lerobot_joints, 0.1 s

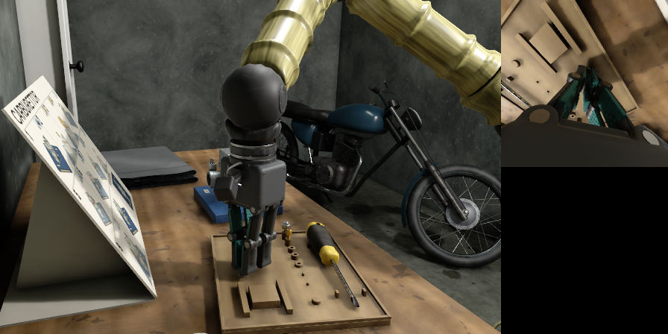R joints 128 13 53 101 126 62 26, 696 70 854, 0 1 -100, 64 -77 0, 8. Torso joints 449. Camera 746 655 1164, -8 -96 -28, -100 8 1
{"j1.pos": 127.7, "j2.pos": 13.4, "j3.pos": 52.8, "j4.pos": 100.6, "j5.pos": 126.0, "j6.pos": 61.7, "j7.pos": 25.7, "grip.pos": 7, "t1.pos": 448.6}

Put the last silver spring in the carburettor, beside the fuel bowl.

{"j1.pos": 129.5, "j2.pos": 14.1, "j3.pos": 52.9, "j4.pos": 100.8, "j5.pos": 127.5, "j6.pos": 62.8, "j7.pos": 24.6, "grip.pos": 0, "t1.pos": 446.9}
